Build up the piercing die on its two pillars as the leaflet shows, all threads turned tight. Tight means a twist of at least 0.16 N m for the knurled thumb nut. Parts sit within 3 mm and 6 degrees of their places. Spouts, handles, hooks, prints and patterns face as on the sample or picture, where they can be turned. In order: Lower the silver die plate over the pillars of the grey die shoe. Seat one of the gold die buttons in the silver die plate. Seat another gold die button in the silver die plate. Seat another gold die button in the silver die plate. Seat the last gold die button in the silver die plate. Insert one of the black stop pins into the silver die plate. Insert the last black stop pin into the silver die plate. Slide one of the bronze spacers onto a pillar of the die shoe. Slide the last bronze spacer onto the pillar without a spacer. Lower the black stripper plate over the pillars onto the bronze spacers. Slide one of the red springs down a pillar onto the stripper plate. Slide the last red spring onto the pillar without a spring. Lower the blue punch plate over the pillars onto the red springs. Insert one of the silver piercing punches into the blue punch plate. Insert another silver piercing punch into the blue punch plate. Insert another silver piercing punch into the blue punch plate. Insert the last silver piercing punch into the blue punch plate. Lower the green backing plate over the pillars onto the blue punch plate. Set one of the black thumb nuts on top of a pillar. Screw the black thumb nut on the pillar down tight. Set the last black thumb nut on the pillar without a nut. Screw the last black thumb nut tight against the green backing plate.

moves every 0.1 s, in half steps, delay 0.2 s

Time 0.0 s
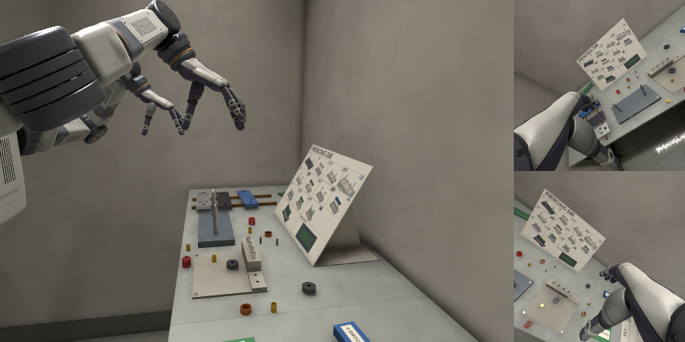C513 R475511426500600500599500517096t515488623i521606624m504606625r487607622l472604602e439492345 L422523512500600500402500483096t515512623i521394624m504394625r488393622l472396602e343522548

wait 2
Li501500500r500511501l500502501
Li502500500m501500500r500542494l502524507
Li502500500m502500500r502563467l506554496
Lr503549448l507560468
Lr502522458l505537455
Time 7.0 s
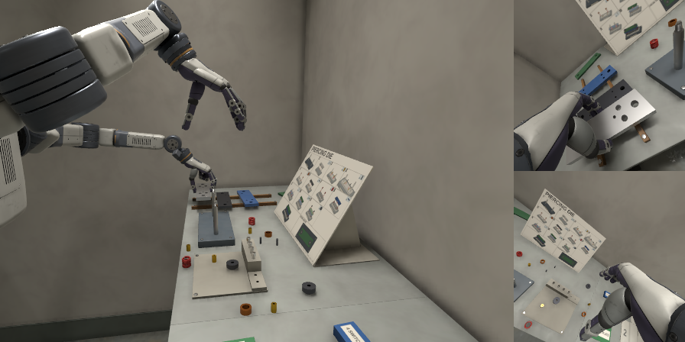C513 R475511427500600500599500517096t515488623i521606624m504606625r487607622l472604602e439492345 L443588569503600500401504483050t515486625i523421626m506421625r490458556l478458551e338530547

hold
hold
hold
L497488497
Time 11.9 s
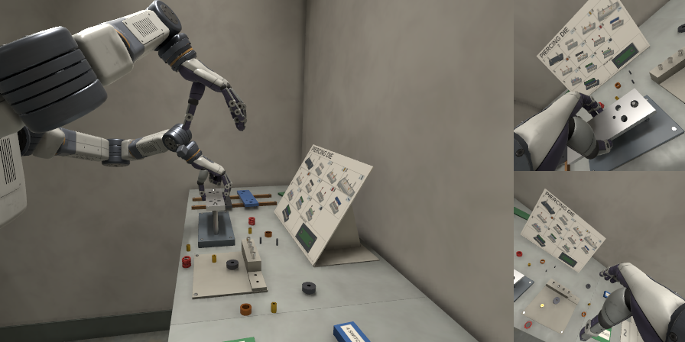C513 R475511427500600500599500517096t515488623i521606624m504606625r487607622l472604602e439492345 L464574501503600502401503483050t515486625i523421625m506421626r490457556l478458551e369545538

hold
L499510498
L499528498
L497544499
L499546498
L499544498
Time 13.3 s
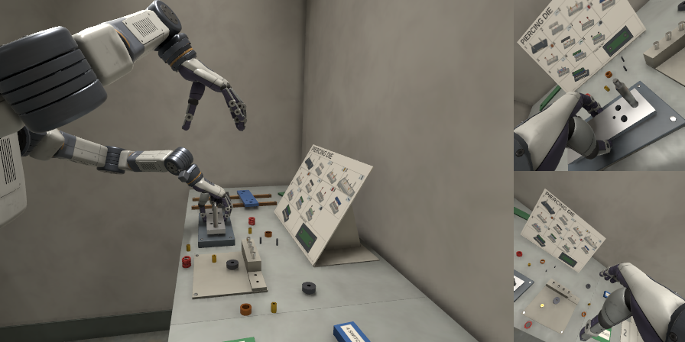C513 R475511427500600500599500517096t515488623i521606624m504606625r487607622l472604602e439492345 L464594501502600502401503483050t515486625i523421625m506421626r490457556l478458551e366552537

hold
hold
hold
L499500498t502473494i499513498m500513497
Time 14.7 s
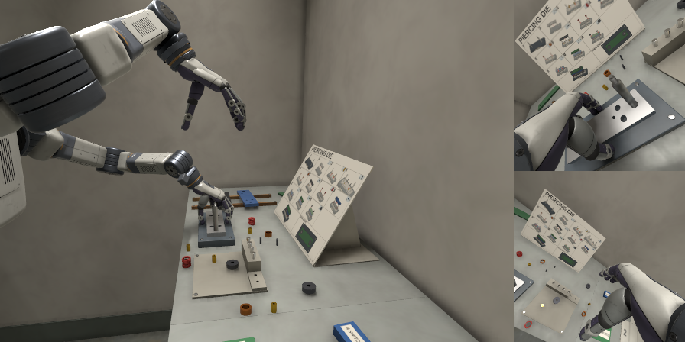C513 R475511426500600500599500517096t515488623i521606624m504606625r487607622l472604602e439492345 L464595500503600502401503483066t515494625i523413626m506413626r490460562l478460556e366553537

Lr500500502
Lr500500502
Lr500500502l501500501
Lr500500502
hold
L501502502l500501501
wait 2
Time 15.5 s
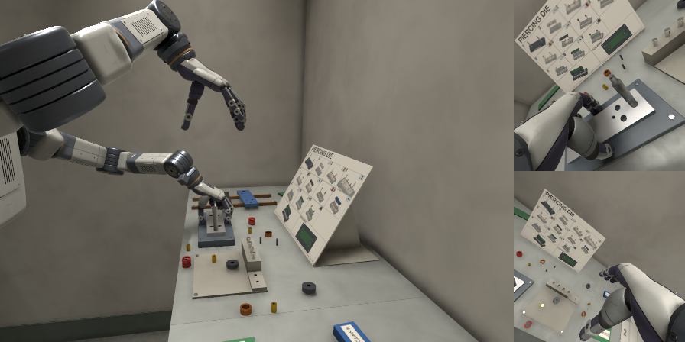C513 R475511426500600500599500517096t515488623i521606624m504606625r487607622l472604602e439492345 L464595500502600502401503483065t516493625i523414626m506413626r490460566l478461560e366553537

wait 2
R497504505503500503500
R493508511508498506500 Lt499499499
R486514521516498512500e503510495
R478520528523496518500e503514491
R470522537529496524500e505520488
R460522545537496530500e506526486
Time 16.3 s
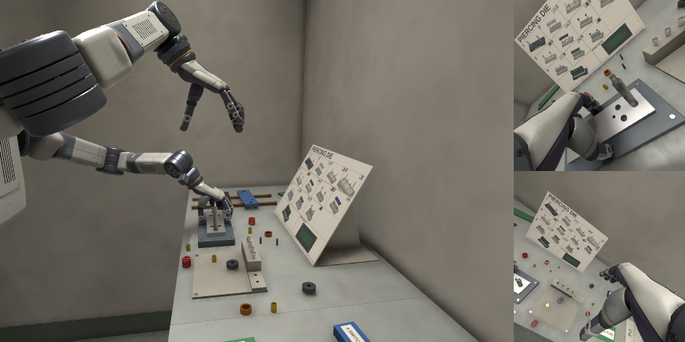C513 R473512429495600507598504518096t515488623i521606624m504606625r487607622l472604602e440494344 L464596501502600502401502483065t515493624i523414626m506413626r490460566l478461560e366553537

R451520550544498538500e507530483 Le499492504
R439514553549502547500e506534481
R432506556554504556500e507542475 Lt500500501
R426494556559506565500e506548473
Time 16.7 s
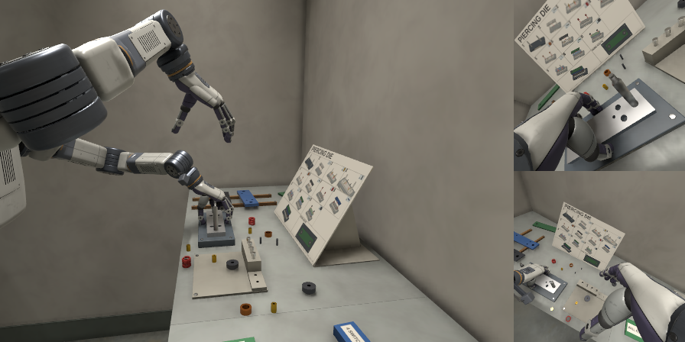C513 R464516439474592530595519523096t515488623i521606624m504606625r487607622l472604602e441499341 L464596501502600502401502483064t515492624i523414626m506413626r490460566l478461560e366552537

R424478550560510575500e505552469
R426460543561512585500e502554468
R433442532560516596500e500554468
R446424522560518609500e498556467
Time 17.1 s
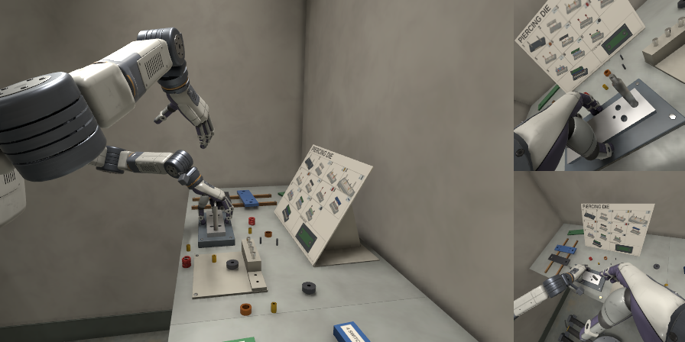C513 R447512451441549564579552533096t515488623i521606624m504606625r487607622l472604602e442508336 L464595501502600502401503483064t515492625i523414626m506413626r490460566l478461560e366551537

R466410507560520619500e495560466
R493404492556522629500e492566463 Lt500501500
R520406479551522639500e490562461
R548416472545520647500e488560470
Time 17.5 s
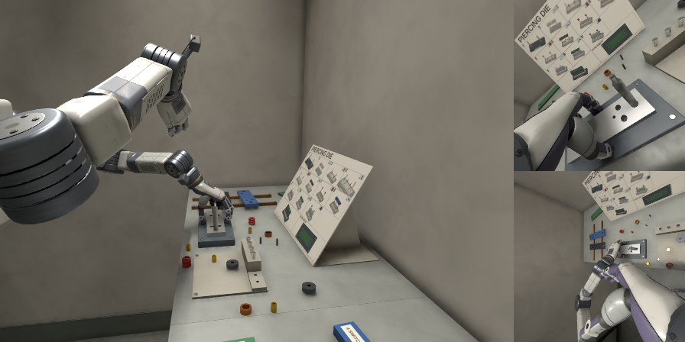C513 R440496454438484577541577549096t515488623i521606624m504606625r487607622l472604602e441519330 L464595501502600502401503483064t515492625i523414626m506413626r490460566l478461560e366552537

R570438477540518649500e491548478
R585462491534516651500e496536499
R590492513527514649500e502522514
R589516534522510646500
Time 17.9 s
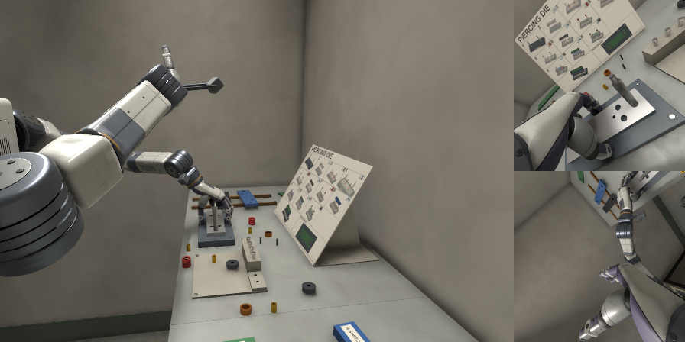C513 R451479450495427568476567570096t515488623i521606624m504606625r487607622l472604602e440528325 L464595500502600502401503483065t515493625i523414626m506413626r490460566l478461560e366552537

R581544548518510641500
R571564551517510637500e513492546
R560586548516514634500e512488549
R550602543517518631500e511484547
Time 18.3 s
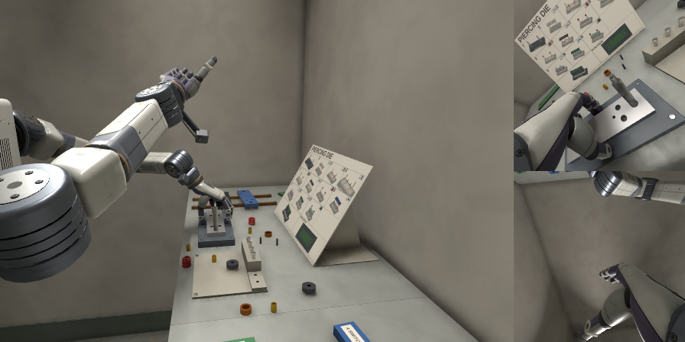C513 R472485456570454555440506580096t515488623i521606624m504606625r487607622l472604602e442528332 L464595501502600502401502483065t515493625i523414626m506413626r490460566l478461560e366552537

R537614536515524625500e510484549
R524622528513530620500e508482546
R510624518512536610500e507484546 Lt500499499
R501622504512540601500e505486541
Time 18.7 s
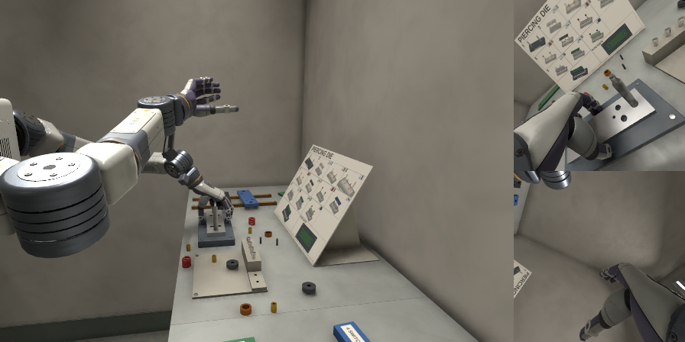C513 R480508463589518541470456585096t515488623i521606624m504606625r487607622l472604602e443526341 L464595500502600502401502483065t515493625i523414626m506413626r490460566l478461560e366552537

R496620489512546595500e503490535
R495612472510550589500e502496525
R497606457509554581500e501502515
R494600443508558577500e500510506 Lt500500501
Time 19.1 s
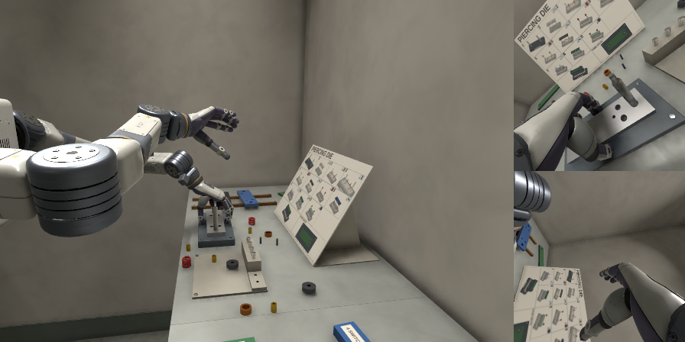C513 R480530462574563524519446582096t515488623i521606624m504606625r487607622l472604602e444524348 L464596501502600502401502483064t515492624i523414626m506413626r490460566l478461560e366551537

R493588433508558571500e499508498
R492578429506556563500e499514490 Lt500501501
R488568430503552556500e498514488
R485558435501548550500e498518486
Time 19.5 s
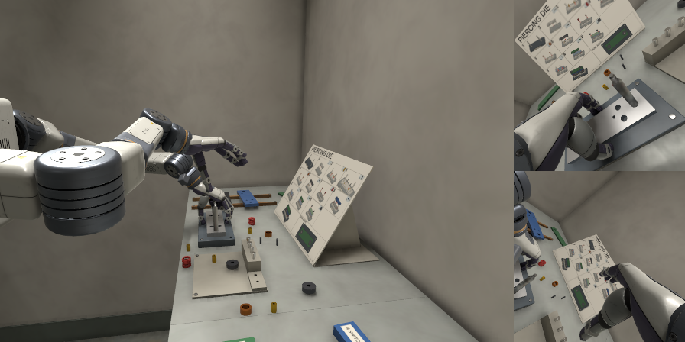C513 R477550450540591508569464563096t515488623i521606624m504606625r487607622l472604602e444526347 L464595501502600502401503483064t515492624i523414626m506413626r490460566l478461560e366552537

R483548442501542542500e498514486
R484538451500536534500
R486528463498528526500
R489520472498520520500
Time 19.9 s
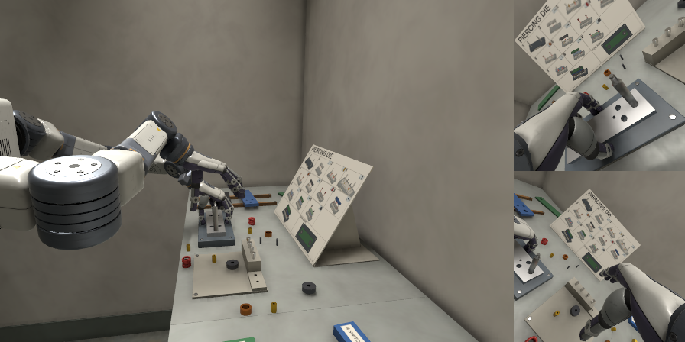C513 R472561437509600502593491535096t515488623i521606624m504606625r487607622l472604602e443529345 L464595501502600502401502483064t515492625i523414626m506413626r490460566l478461560e366552537

R493512483497512511500 Lt501501499
hold
R499502498
Lt500501500
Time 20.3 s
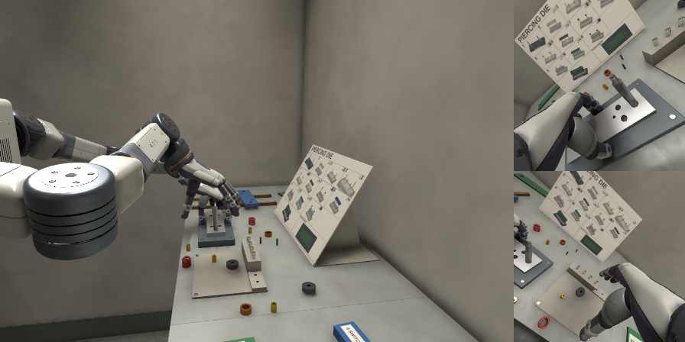C513 R470564433500600500597500525096t515488623i521606624m504606625r487607622l472604602e443531344 L464595501502600502401502483064t515492624i523414626m506413626r490460566l478461560e366552537

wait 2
L500482500
L500466500
L503464501
Lt500499500
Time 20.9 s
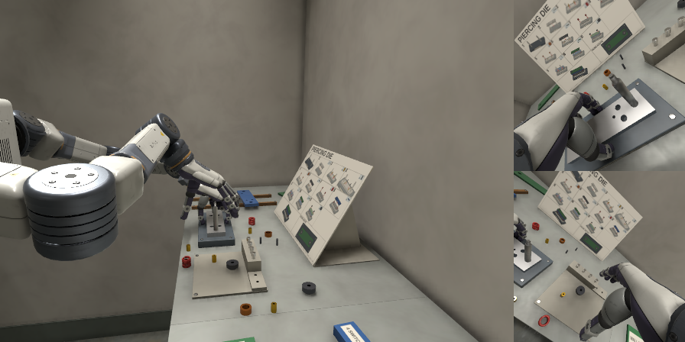C513 R470564433500600500597500525096t515488623i521606624m504606625r487607622l472604602e443531344 L464594501502600502401503483065t515493624i523414626m506413626r490460566l478461560e367551537

hold
hold
hold
Lt500502500i499497500m500505498
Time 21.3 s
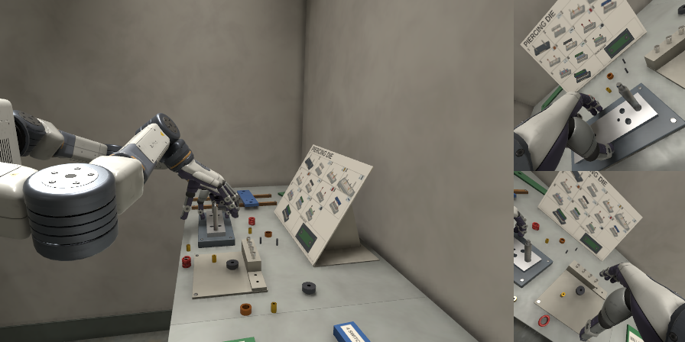C513 R470564433500600500597500525096t515488623i521606624m504606625r487607622l472604602e443531344 L464591501502600502401503483065t515493624i523414626m506413626r490460566l478461560e367550537

Lt500508501i497491501m499523489
Lt500515500i494485499m499536472
Lt500516499i493485498m500534461
Lt500511498i498491498m499519465
Li498495499m501506482
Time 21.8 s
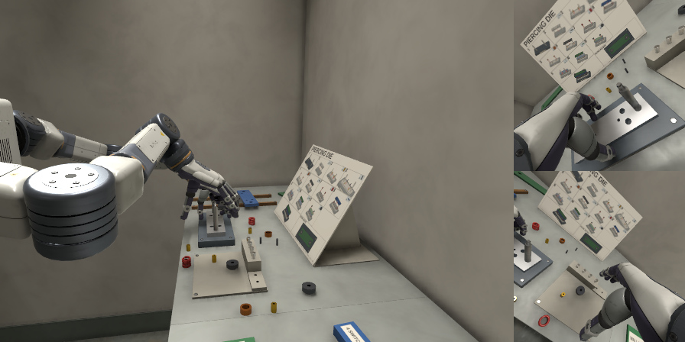C513 R470564433500600500597500525096t515488623i521606624m504606625r487607622l472604602e443531344 L464591501502600502401503483068t515507624i519399625m505450597r490460566l478461560e367550537

Li498499500m501502493
Lm501500495
L504498499500502500500t500490501i498505501
L522490495500504500500t500483502i499516502
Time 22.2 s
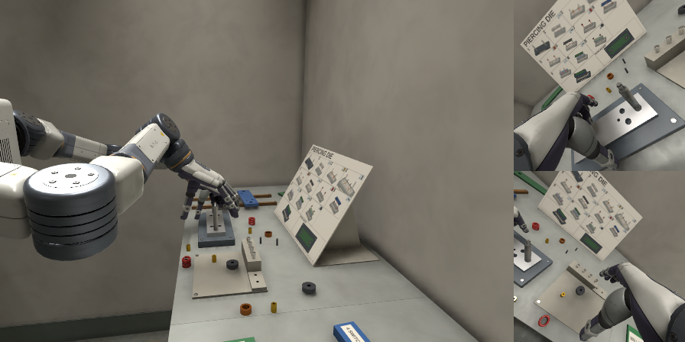C513 R470564433500600500597500525096t515488623i521606624m504606625r487607622l472604602e443531344 L464591501502600502401503483072t515512623i516395624m506457578r490460566l478461560e367550537

L546482492500508500500t500485501i500516501m500500499
L572480487499512498500t500488500i500512500
L591484483499514498500t500489500i500510500
L599498483499516498500t500487500i500512500
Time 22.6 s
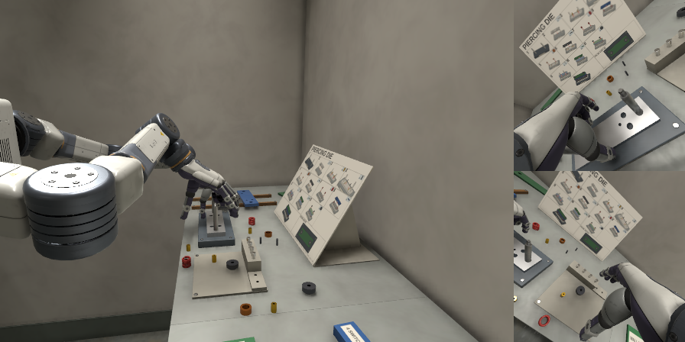C513 R470564433500600500597500525096t515488623i521606624m504606625r487607622l472604602e443531344 L472588499503600501401503488045t515495625i515412625m506457575r490460566l478461560e373551535

L599510481499516498500t500488500i500512500
L580522487499514498500t500490500i500512500
L560528489499510498500t500491500i500511500
L532532496499506498500t500492500i500506500
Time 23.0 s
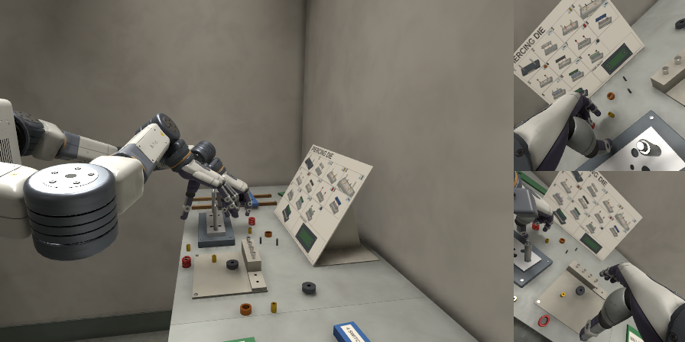C513 R470564433500600500597500525096t515488623i521606624m504606625r487607622l472604602e443531344 L488588496503600500400503497026t515481625i515425626m506457574r490460566l478461560e387552526

L514530498t500497500i500504500
L502520499t500498499i500504499
Lt501489497i502514497m500500498r500500498l501499498
Lt500499500i500501500m500499500r500499500l501500500
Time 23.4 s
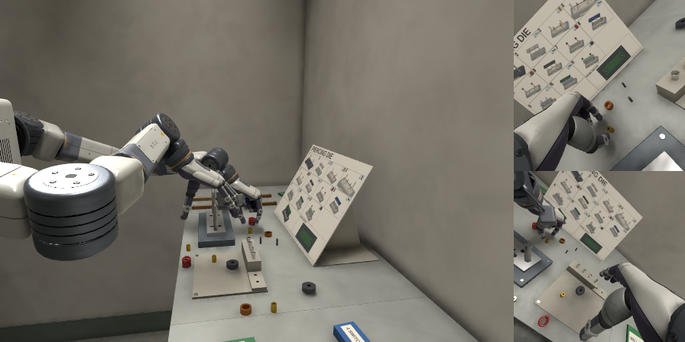C513 R470564433500600500597500526096t515488623i521606624m504606625r487607622l472604602e443531344 L494594495504600500400504500014t515474625i515433626m506457574r490460566l478461560e389554523

Lm500500501r500500501
Lm500500501r500500501l500500501
hold
hold
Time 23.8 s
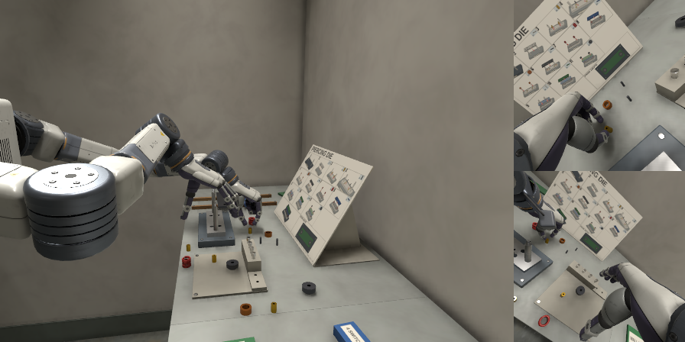C513 R470564433500600500597500525096t515488623i521606624m504606625r487607622l472604602e443531344 L494594495504600500400504500012t515472624i515435625m506456575r490460566l479461560e389554523

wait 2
L501508502
L501518502
L501526502
L500526500t500494500i500505500
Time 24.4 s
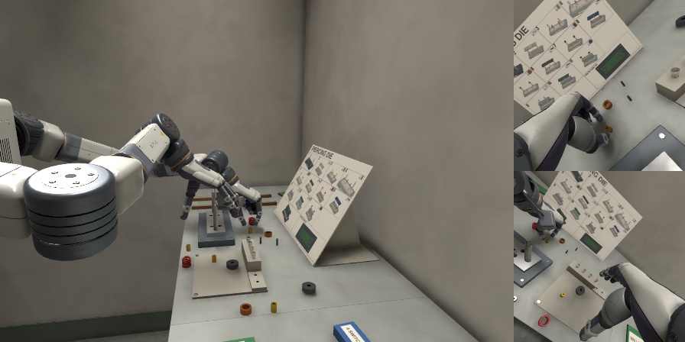C513 R470564433500600500597500525096t515488623i521606624m504606625r487607622l472604602e443531344 L494596495504600500400504500012t515472624i515435625m506456575r490460566l479461560e389555523

L500520500t500495499i500504499m500500499r500500499l500500499
L499514498t500495500i500504500m500500499r500500499l500500499
Lt500497499i500503499
L500502500t500499500i500500501m500500501r500500501l500500501
